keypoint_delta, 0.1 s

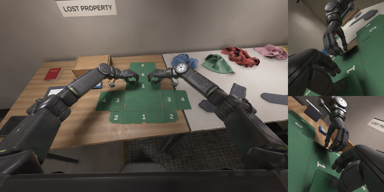R 55 510 493, -38 92 12, -88 -40 27, 18, tips 13 28 102, 17 57 104, 3 59 105, -10 61 102, -23 62 92. L -64 511 492, 38 92 13, -87 40 -30, 18, tips 13 -28 103, 17 -57 105, 3 -60 105, -10 -61 102, -23 -62 92. Base. Head -1 53. Camera 553, 0 80 60, 100 0 0

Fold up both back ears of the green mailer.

R493512499512507497484493505t499485503i500504500m500501500r500500500l500500500 L506512500488505496517491506t499516502i500497501m500499501r500500500l500499500 B500500500
